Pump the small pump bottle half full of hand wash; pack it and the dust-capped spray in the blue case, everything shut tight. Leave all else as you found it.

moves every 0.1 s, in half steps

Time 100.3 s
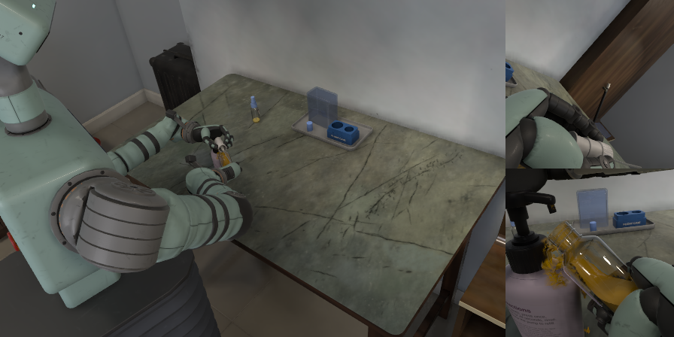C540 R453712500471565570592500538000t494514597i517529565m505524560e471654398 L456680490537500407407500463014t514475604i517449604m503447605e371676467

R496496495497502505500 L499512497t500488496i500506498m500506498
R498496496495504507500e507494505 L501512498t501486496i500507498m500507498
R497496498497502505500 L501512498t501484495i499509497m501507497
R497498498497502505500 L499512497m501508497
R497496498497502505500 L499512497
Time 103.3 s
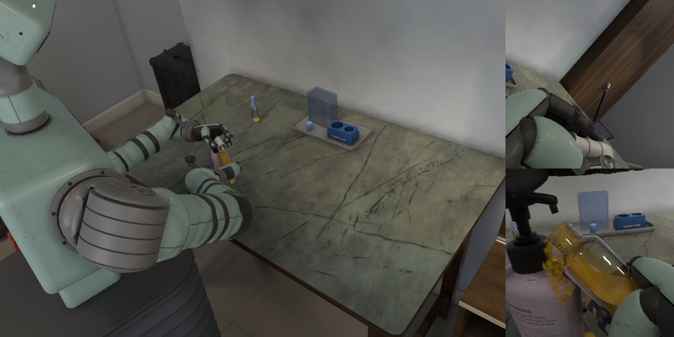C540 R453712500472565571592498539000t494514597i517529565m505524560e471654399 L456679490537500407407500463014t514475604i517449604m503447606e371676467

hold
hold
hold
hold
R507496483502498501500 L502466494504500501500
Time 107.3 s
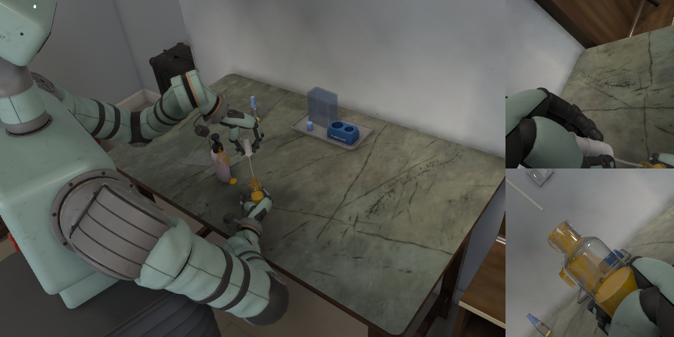C540 R474701468462493592593497537000t494514597i517529565m505524560e485668361 L478659456500600500404500472014t514474604i518448604m504447605e406657485

hold
hold
hold
hold
hold
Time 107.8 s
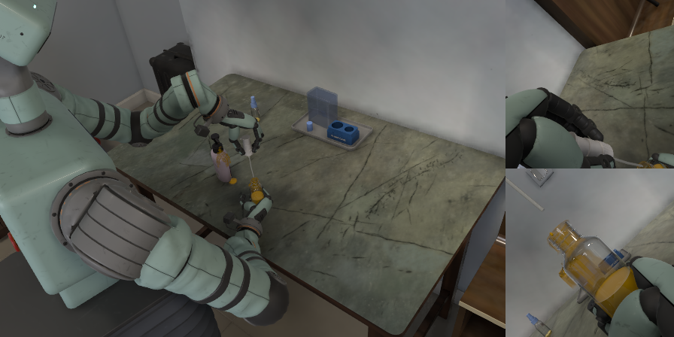C540 R474701468462493592593497537000t494514597i517529565m505524560e485668361 L478659456500600500404500472014t514474604i518448604m504447605e406657485

L499508497507498500500
L501518496513496502500
L501522496510486502500
L501524498504472501500
L500532500502460501500
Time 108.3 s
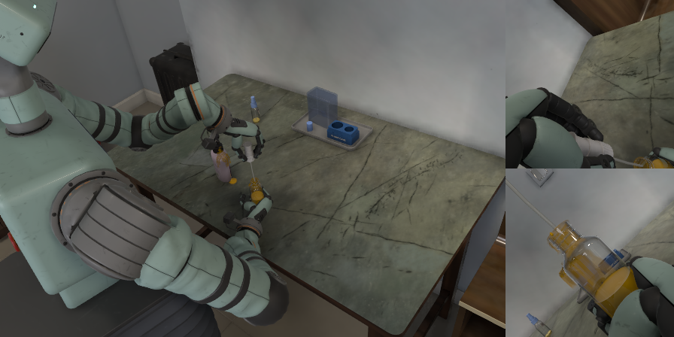C540 R474701468462493592593497537000t494514597i517529565m505524560e485668361 L479664456498600507407501464014t514474604i518448604m504447605e407659482

L500538500500450500500
L498540499500446500500t501488496i499507498m500506498e507526451
L498540499500448500500t501486496i499508498m500507498e509522452
L498534499503456499500t500488496i499507498m500506498e505522450
L498524499503466499500t500489497i500506498e502518455
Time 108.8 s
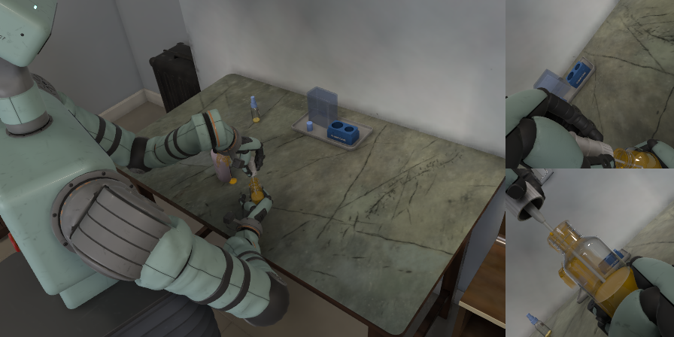C540 R474701468462493592593498537000t494514597i517529565m505524560e485668361 L479676456495600505436500423014t515474604i517448605m503447606e408666468

L498518499500478500500
L498516499500488500500t500490497
L498514499
L498514499
L497512501
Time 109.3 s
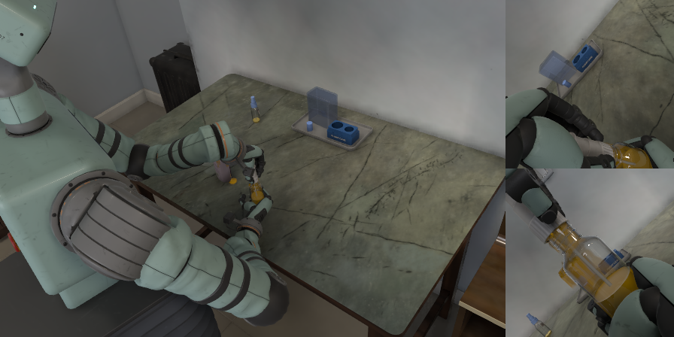C540 R474701468462493592593498537000t494514597i517529565m505524560e485668361 L479681456494600505445501417014t515475604i517449604m503447606e408668465

L498512499500504500500t500489496
L497510498500522500500t500487496i499506498
L497506498498544499500t500484495i499507498m501506498
R499494502 L497504498497570501500
L494504498499592502500
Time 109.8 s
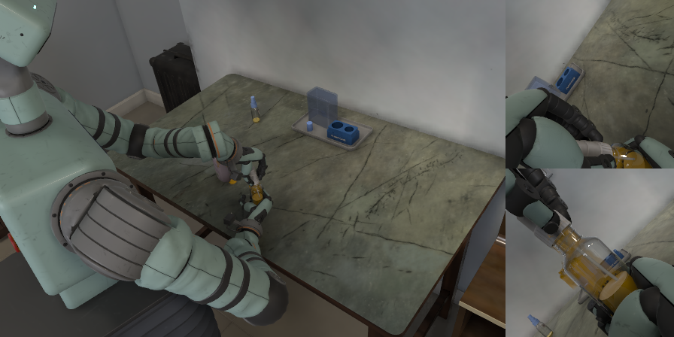C540 R474701468462492592593498537000t494514597i517529565m504524560e485668362 L479683455496600506422501438013t515474604i517449604m503448606e405660482

L493500500500602500500i500509497
L492498497497606501500
L492496497497606501500
L494498498498604499500
L494498501498604499500e488442538
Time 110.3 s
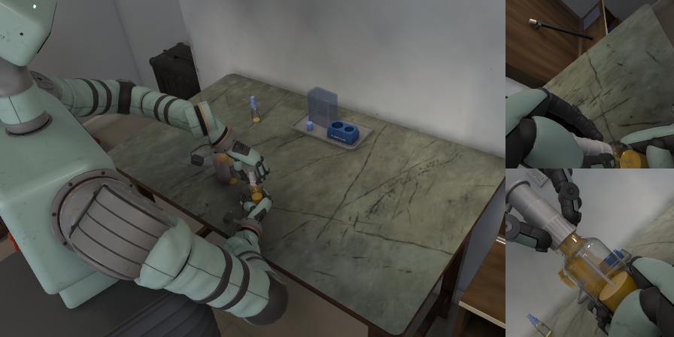C540 R474701469463493592593497537000t494514597i517529565m504524560e485668361 L478683455502600507402500520013t516474604i517449605m504447606e396640504

L496498502497604501500
L498498503497602501500
L498496503498602499500e535482495
L497496501498602499500t498486495
L498496499497604501500
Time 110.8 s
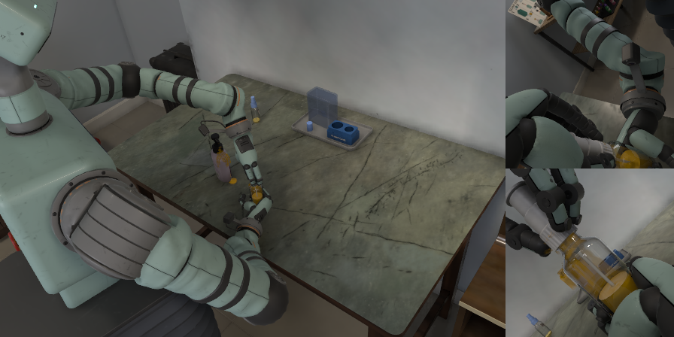C540 R474701469463493592593497537000t494514597i517529565m504524560e485668361 L477683456507600501470501595013t515474604i517449605m504447606e403632506

L500498500498604499500
L499498502500602500500
L499496502500602500500
L500496500501598498500
L500498500503586499500
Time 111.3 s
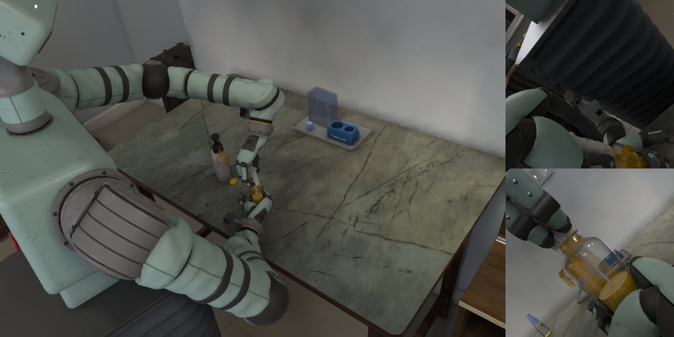C540 R474701469463493592593497537000t494514597i517529565m504524560e485668361 L478683457505600493562502578013t515474604i517449604m504447606e423628494

L500498500503570499500
L498496499503540499500
Lt498488496i500507498
L497498501502502501500t497490497i500505498m500506497
hold
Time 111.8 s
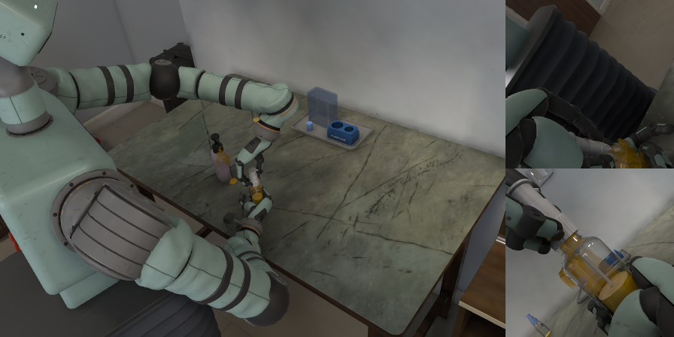C540 R474701468463493592593497537000t494514597i517529565m504524560e485668361 L478683457503600492585502553014t514474604i517449605m504447606e430626489

Lt498490497
hold
hold
hold
hold
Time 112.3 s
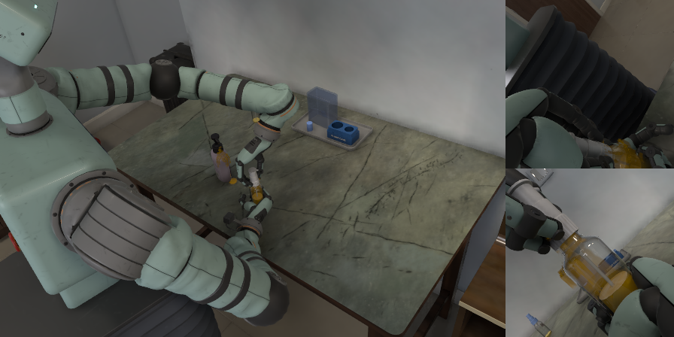C540 R474701468463493592593497537000t494514597i517529565m504524560e485668361 L478683457502600493584502554014t513475604i517449604m503447605e430626489

hold
hold
L498496499503496499500t500495499i500502500m501503499
L498496496506492502500t500499500i500501500m500501500
L498496496508480503500t500501500i500499500m500499500
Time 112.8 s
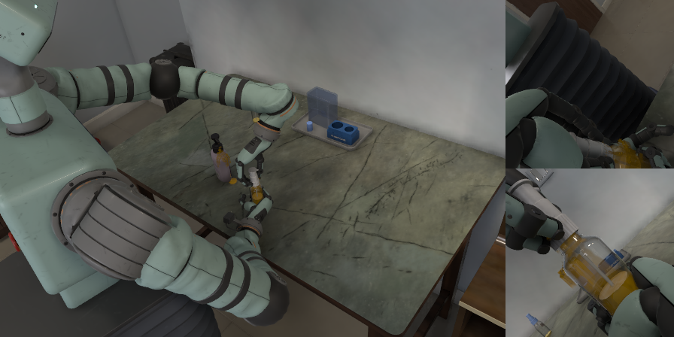C540 R474701468463493592593497537000t494514597i517529565m505524560e485668361 L478683457502600494583501555015t514475604i517449605m503447606e430625489

L498496496508464503500t500501500i500498500m500498500
L498496496506436502500t500502500i500497500m500498500
L498496496504410501500t500502500i500497500m500497500
L497496498502400501500t500506500i500493500m500493500
L497498498498398499500
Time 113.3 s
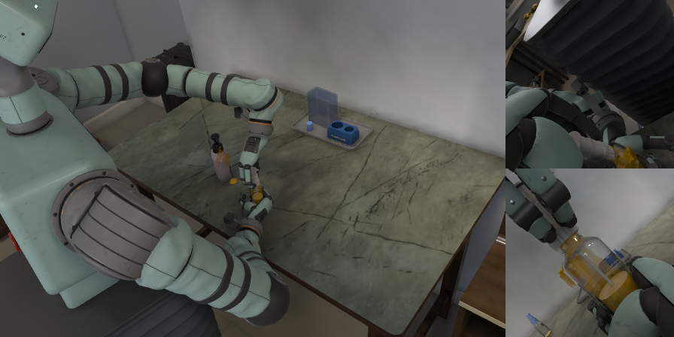C540 R474701468462493592593497538000t494514597i517529565m505524560e485668361 L478683456500600502531498595023t513479604i518444605m503443606e419628498

L497498498499398497500t500504500i500495501
L497496498499398497500
L499496497498396496500i500498500
L499498497497396498500i500499500
L499498494497398498500
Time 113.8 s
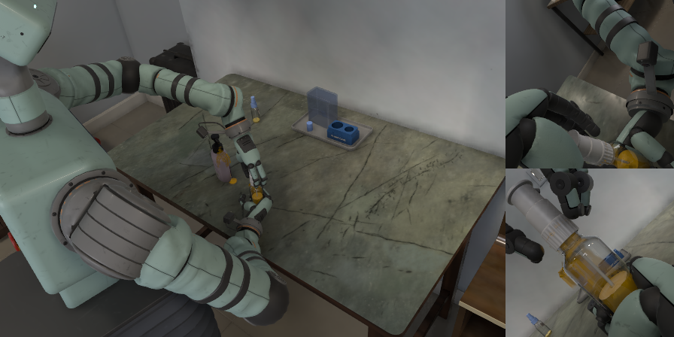C540 R474701469462493592593497538000t494514597i517529565m505524560e485668361 L478683456500600502438499578032t513483604i518439605m503438606e401629508

L499498494499400497500
L501496496499398497500
L502496497499398497500
L502498497499396497500
L501498498499396497500
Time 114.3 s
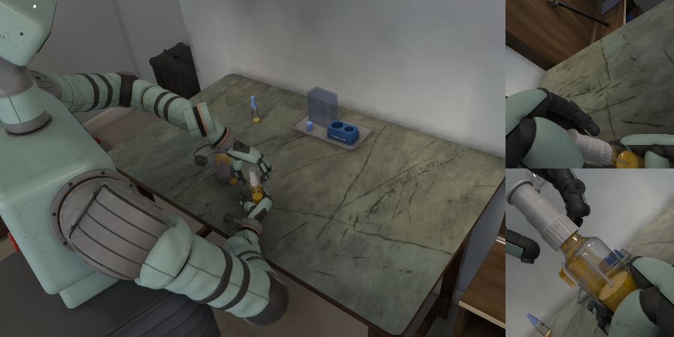C540 R474701469462493592593497538000t494514597i517529565m505524560e485668361 L478683455500600501400500503032t513483604i518438605m503438606e399639503

L500496500501396498500
L501496498503400499500
L501498498503412499500
L499498497503430499500
L497498498503460499500
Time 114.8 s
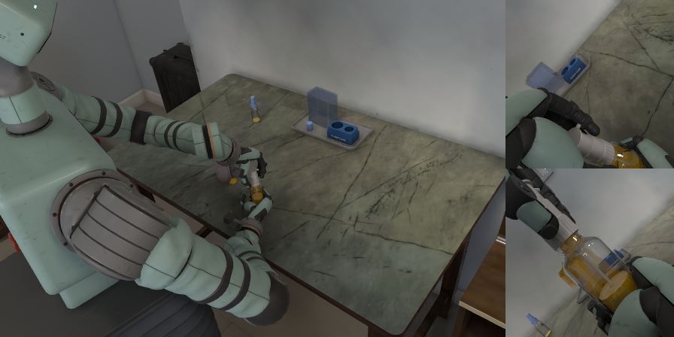C540 R474701468462493592593498537000t494514597i517529565m505524560e485668361 L479683456501600500440501420032t513483604i518438605m503438606e408657483

hold
hold
hold
hold
hold
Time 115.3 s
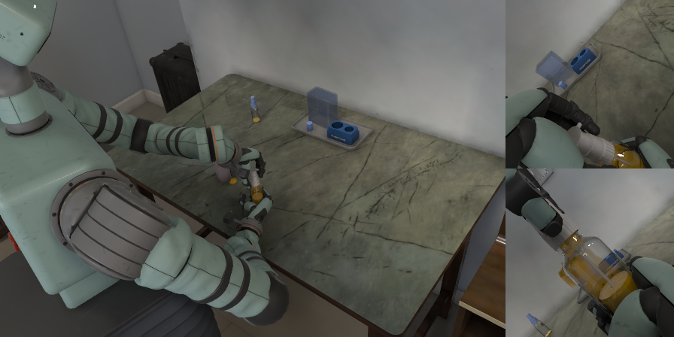C540 R474701469462493592593498537000t494514597i517529565m505524560e485668361 L478683456501600502445502417032t513483604i518438605m503438606e408659480

hold
hold
L498498499
hold
hold
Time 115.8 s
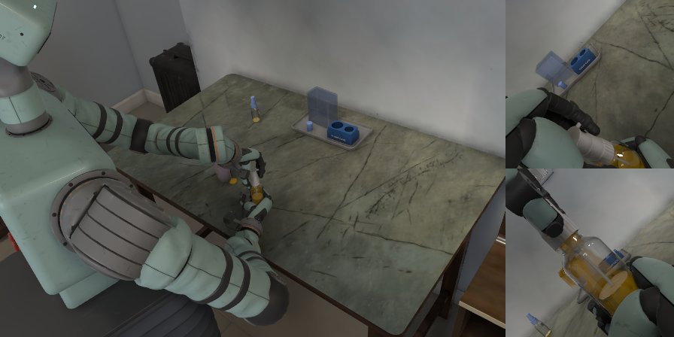C540 R474701468462493592593498537000t494514597i517529565m505524560e485668361 L479683456501600502445502417032t513483604i518438605m503438606e408659480

hold
L498496499499502502500t500495500i500505500m500506499
L500496500499504502500
L499498502499504502500i500505500m500506500
L499498502499504502500t500496500i500505500m500505500
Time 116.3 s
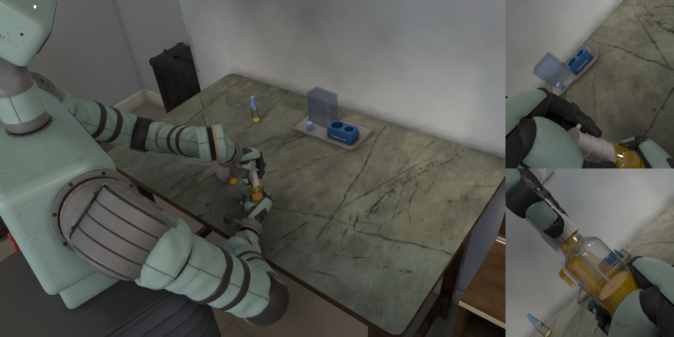C540 R474701468462493592593497537000t494514597i517529565m505524560e485668361 L479683456500600501443501418024t513479604i518442605m503443605e408658481

L498496499499504502500t499496500i500505500m500505500
L499496497500508500500i500505500m500505500
L498496499500524500500t500499500i500501500m500505500
L498496499500544500500t500497499i500503499m500501499
L497498498500568500500t501489497i500507497m500502498
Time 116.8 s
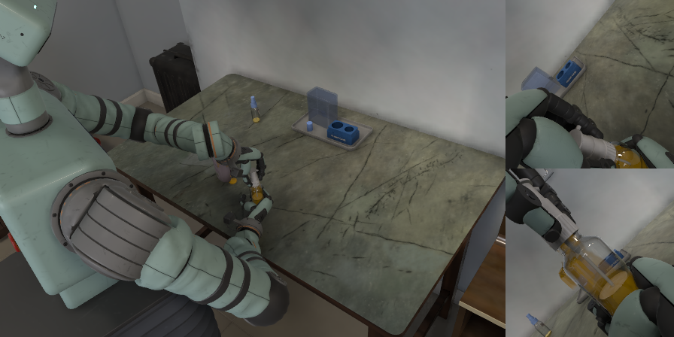C540 R474701468462493592593497537000t494514597i517529565m505524560e485668361 L479683456499600501428500431017t513477605i518446606m503449606e407653488

L496498499497590501500t501482494i499512496m500504497
L496496499497600501500t501481494i499512496m501505498
L496496499498602499500i499512496
L497496498500602500500i500513496m501506498
L497496498499600502500t500484495
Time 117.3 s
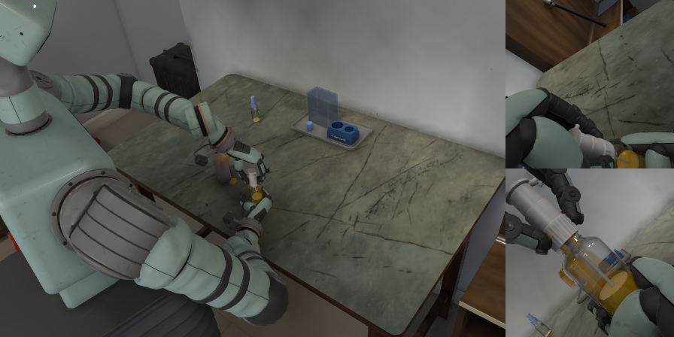C540 R474701469463493593593497537000t494514597i517529565m505524560e485668361 L478683456500600502401499515014t514475604i518447605m504448605e398637505

Rt499500500 L498496499497600501500
L499496502497600501500
L499496502499600502500
L499496502499600502500
Rt498501498 L498496499499602502500
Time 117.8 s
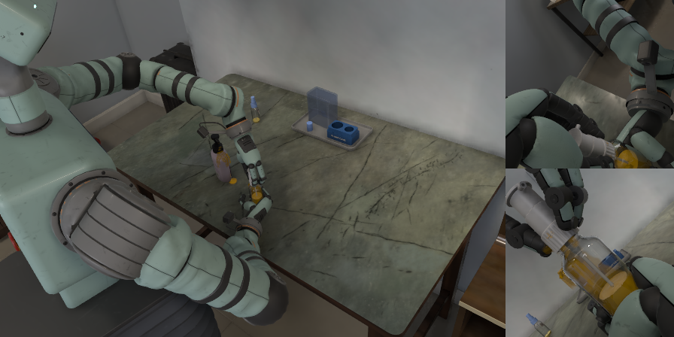C540 R474701469463494593593497537000t493514597i517529565m504524560e485668361 L478683456500600501454499589014t513475604i519448605m504448605e404627507

L499496497500602500500
L499496497500600500500
L498496499500600500500
L498496499502600501500
Rt498501498 L498496499502598501500
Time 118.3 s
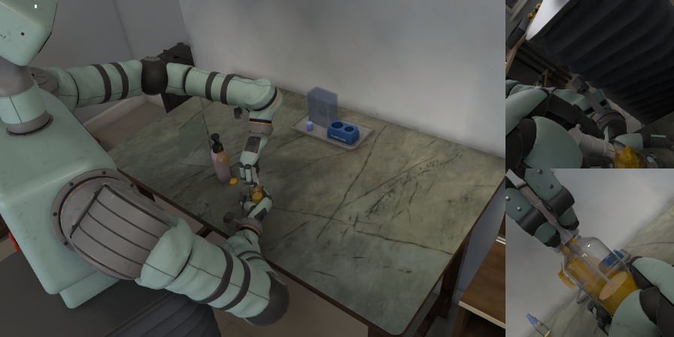C540 R474701469463494593593497537000t491515595i517529565m504524560e485668361 L478684456501600500538500592014t513475604i519448605m504448605e423626495

Rt496502497 L497496501502586501500
Rt495502496 L497496501503568499500
Rt495502496 L497496501503538499500
Rt496502496 L497496501502512501500
Rt497502495
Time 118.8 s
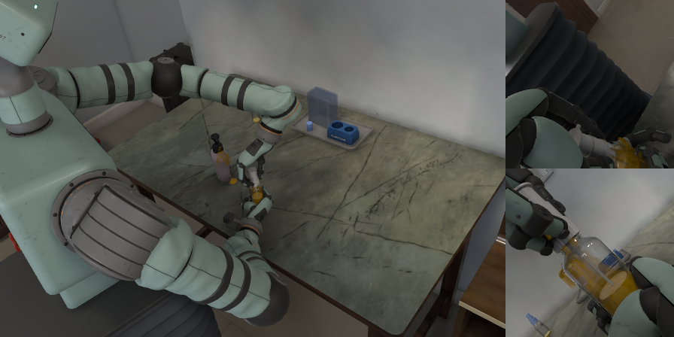C540 R474701468463494593593497537000t485517590i517529565m504524560e485668361 L478683456500600500584500554014t513475604i519448605m504448605e432624487

hold
Lt501483494
hold
Lt501491497i499506498m500503499
L497496501500496500500t500500501i500501500m500501500
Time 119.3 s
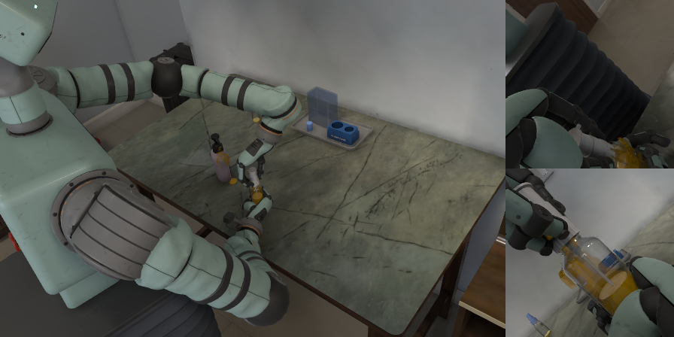C540 R474701469463494593593497537000t483519587i517529565m504524560e485668361 L478683457500600500584500554015t513475604i519448605m504448605e432624487

L497496501498486499500t500501500i500499500m500499500
L497496501499474497500t500501500i500498500m500498500
L496496502500450500500t500501500i500497500m500497500
L497496501500422500500t501502500i500497500m500497500
L496498499498404499500t500506500i500493500m500492500
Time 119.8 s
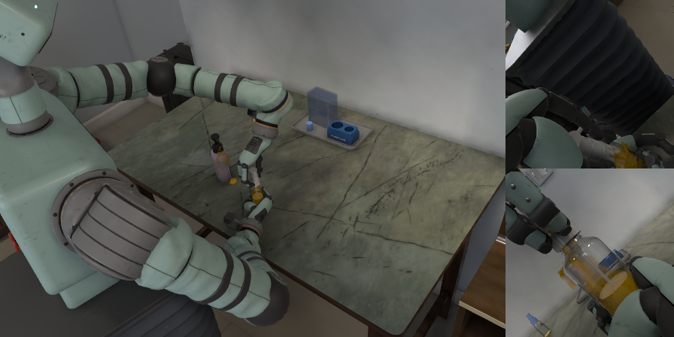C540 R474701468462493592593498537000t483519587i517529565m505524560e485668361 L478683457501600500557499582021t513478605i519445606m503445606e425626494

L496496499498398499500t500505500m500491500
L497496498498396499500i499495500m500494500
L499498497498396499500m500498500e426502544
L499498497498396499500m500501500
L499496497498398499500
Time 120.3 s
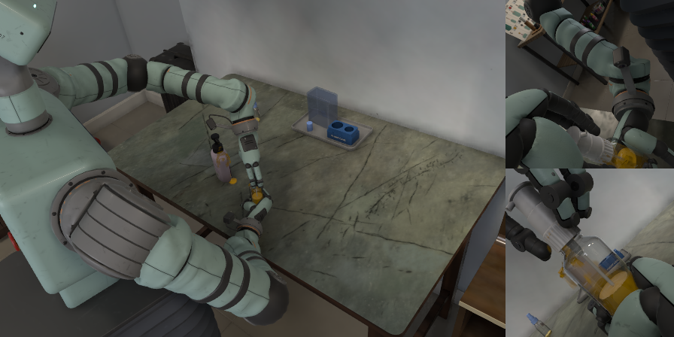C540 R474701469462493592593497538000t483519587i517529565m505524560e485668361 L478683457501600501473499596032t513483605i518439606m503437606e406627506

L498496496498398499500
L499498494497398501500e466508510
L499498494497398501500
L501496496498398499500
L504496498501396498500
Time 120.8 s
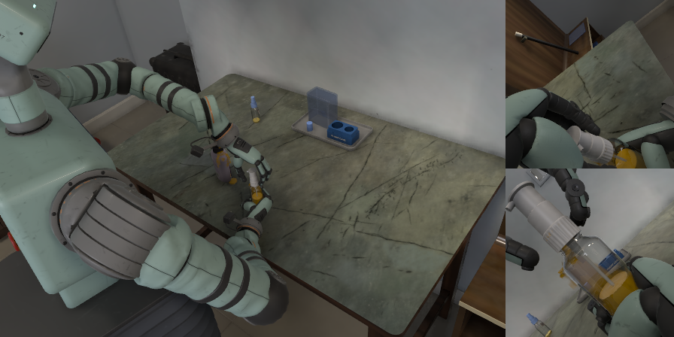C540 R474701469462493592593497538000t483519587i517529565m505524560e485668361 L478683456499600499403499523032t513483605i518439606m503438606e398632508

L503496499501396498500
L503496499501396498500
L503498499502396501500
L501498498502404501500
L499498497504420501500
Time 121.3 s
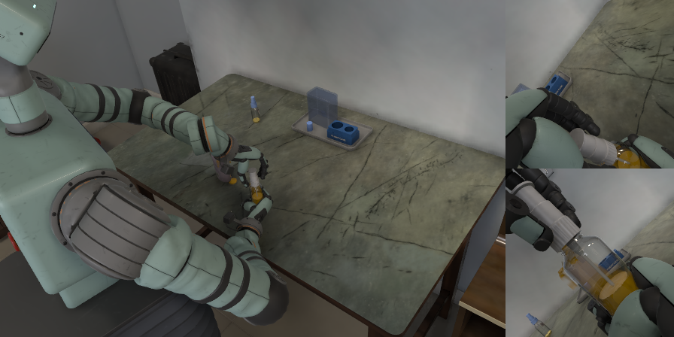C540 R474701469462493592593498537000t483519587i517529565m505524560e485668361 L479683456500600498421499439032t513483605i518439606m503438606e407648493

L498498499504446501500
L498498499502476501500
L498498499502494501500
hold
hold
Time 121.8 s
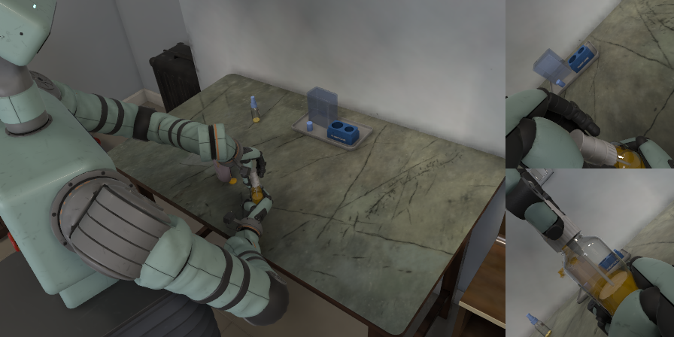C540 R474701468462493592593497537000t483519587i517529565m505524560e485668361 L479683456500600500445500417032t513483605i518439606m503438606e410653486

L497498498502502501500t500494500i500506500m500506500
L498498496502504501500
L498498496502504501500t500494500i500506500m500506500
L498498496502504501500t500494500i500506500m500506500
L498496496503506499500i500506500m500506500
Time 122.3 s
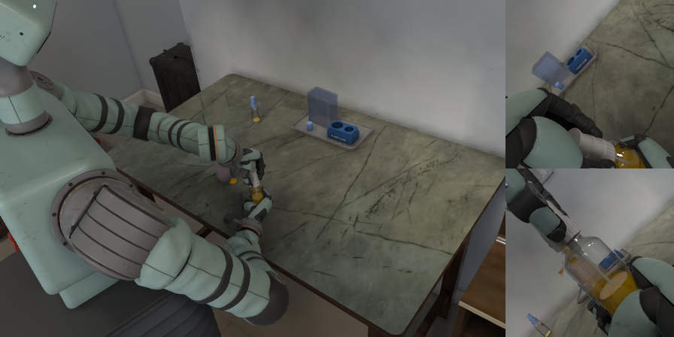C540 R474701468462493592593497537000t483519587i517529565m505524560e485668361 L479683456500600501443500418021t513478605i518445606m503444606e411653486

L497496498501508498500t500499500i500501500m500506500
L497496498500524500500t500495499i500504499m500502499
L497498498499544502500t501487496i500508497m500503498
L497498501499568502500t501484495i500511497
L496498499499590502500t501484495i499511496m500504498
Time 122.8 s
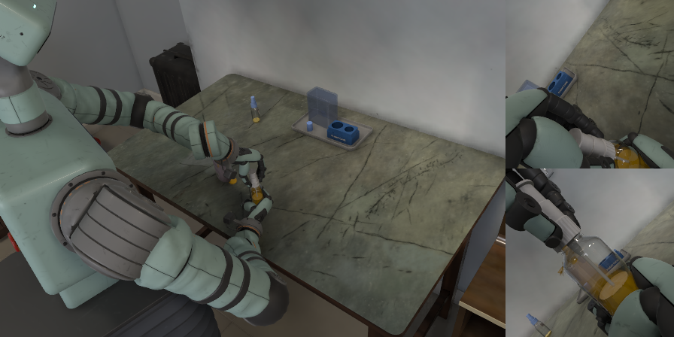C540 R474701468463493592593497537000t483519586i517529565m505524560e485668361 L478684456499600502418500442016t513475605i518446606m503448605e407646495

L497496498500600500500t500483495i499512496m500505498e459434566
L497496498500602500500t501482494i499514495m501506497
L496496499499602502500t501481493
L496498499498600503500
L498498499498600503500
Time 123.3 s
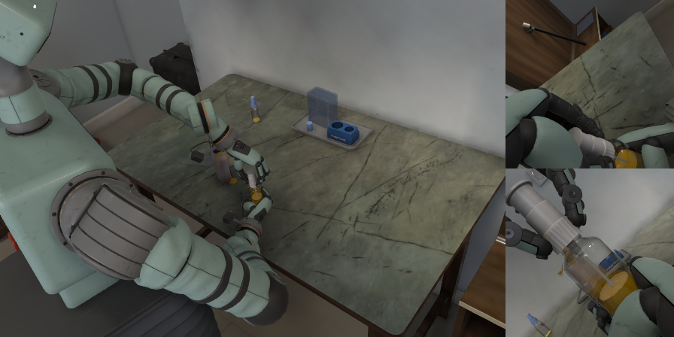C540 R474701469463493593593497537000t483519586i517529565m504524560e485668361 L478684455500600503403499525015t513474604i519447606m504447605e399629508

L499496502497600501500
L499496502497600501500e528480495
L500496500499600502500
L498496499499600502500
L498496499499602502500
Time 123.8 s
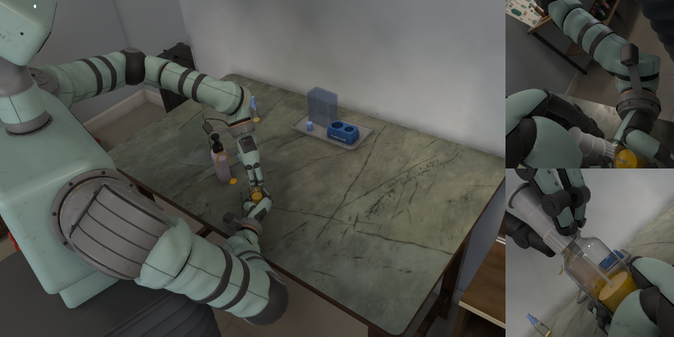C540 R474701469463493593593497537000t483519586i517529565m504524560e485668361 L478684456501600501472499596014t513474604i519447606m504447605e408624506

L498496499500602500500
L498496499502600501500
L498496499502600501500
L498496499502598501500
L498496499502586501500t496482494i499515495m500504499
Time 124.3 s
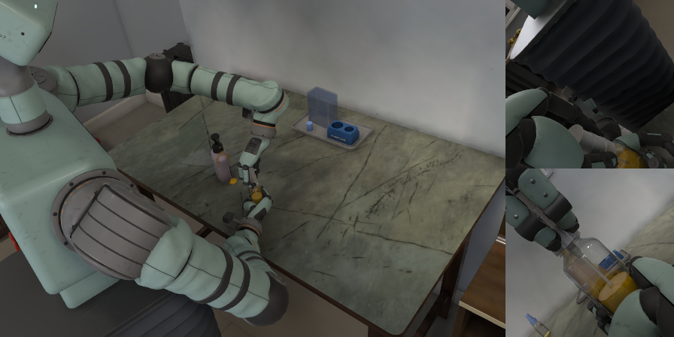C540 R474701469463494593593497537000t483519586i517530566m504525561e485668361 L478684456501600499562500578013t519474604i518447606m504450604e427624493

L497496501503570502500
L496496502503540499500t492483493m500502499
hold
Lt490483493i499515494
hold
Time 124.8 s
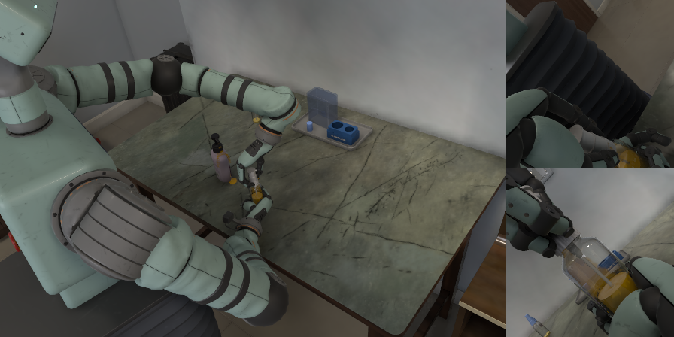C540 R474701469463494593593497537000t483519586i517530566m504525562e485669361 L478684456501600500584499554012t520473604i518447606m503450604e432622487

L497496501502500501500
Lt489483494
L497496498
hold
Lt489482493m501502499
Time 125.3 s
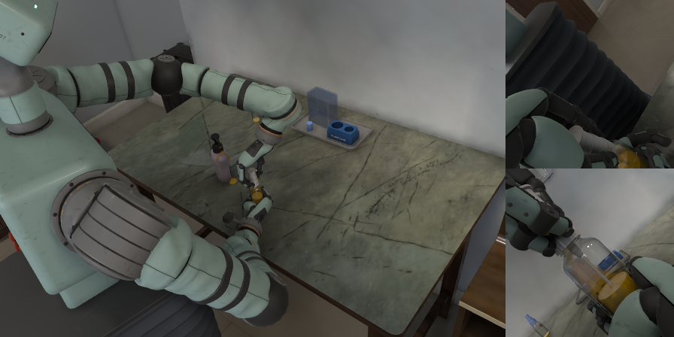C540 R474701469463494593593497536000t483519586i517530566m504525562e485669361 L478684456500600500584500554013t518474604i518447605m503450604e433622487

hold
hold
hold
hold
hold
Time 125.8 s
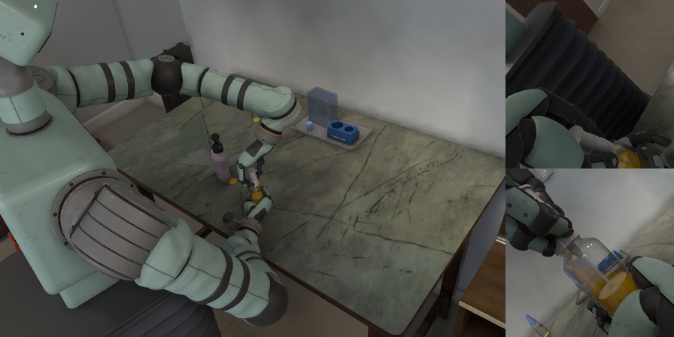C540 R474701469463494593593497536000t483519586i517530566m504525562e485669361 L478684456500600500584500554013t518474604i518447605m503450604e433622487

hold
L497496501500498500500t494491498i500507498m501501500
L497496501500494500500t501500500i500501500m500501500
L496496499500482500500t500501500i500499500m500499500
L496496499501466498500t499501500i500498500m500498500
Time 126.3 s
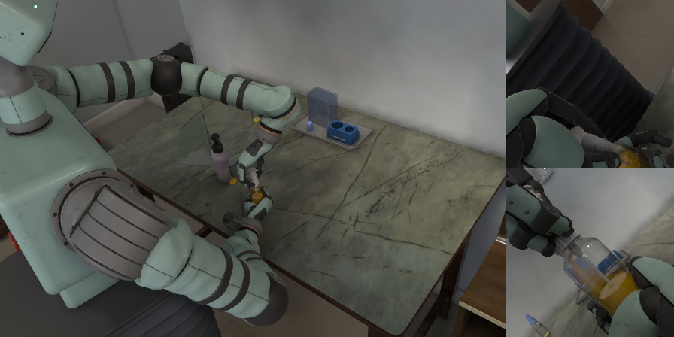C540 R474701469463494593593497537000t483519586i517529566m504525562e485668361 L478684456500600500582500557014t520475605i518446606m503450605e432623488

L496496499501438498500t498502500i500497500m500497500
L496498499500410500500t499502500i500497500m500497500e446506553
L496498499500396500500t497508500i500493500m500490500
L496496499498394499500t496507500m500490500
L497496501499392497500t496505500m500493500
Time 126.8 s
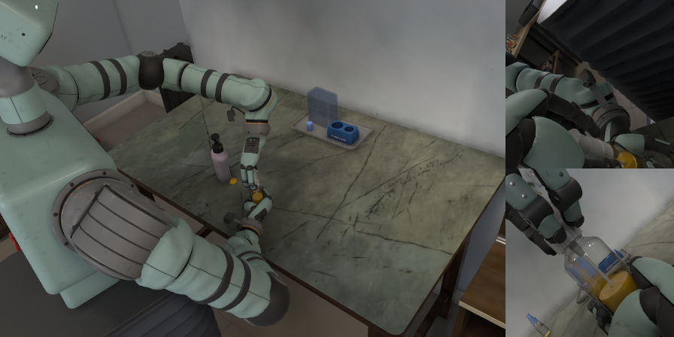C540 R474701469462493592593497537000t483519586i517529565m504524560e485668361 L478684456500600501514499599029t516482605i518439606m503440605e417624501

R498496499 L498496499499392497500t497501500
R498496499500502500500 L498496496498392499500
R501496498500504500500 L498496496498392499500
R503496499500508500500 L498496496499396497500t499500500
R503498499500512500500 L499496494497400498500
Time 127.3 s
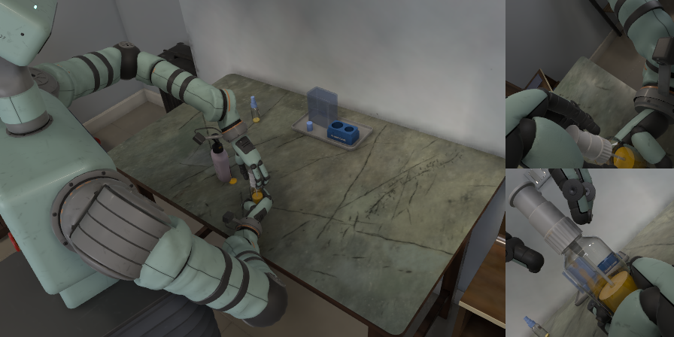C540 R474701469464493593593497535000t483519586i517529565m504524560e484669361 L477684456499600503430497572033t513483605i518438606m503438605e403620510

R506498499500518500500 L501494496488400499500
R506498499500522500500 L503494499480398501500
R504496501500522500500 L501496503462402498500
R506498499500522500500 L498498506444406493500
R507498500500524500500 L493502510432412482500
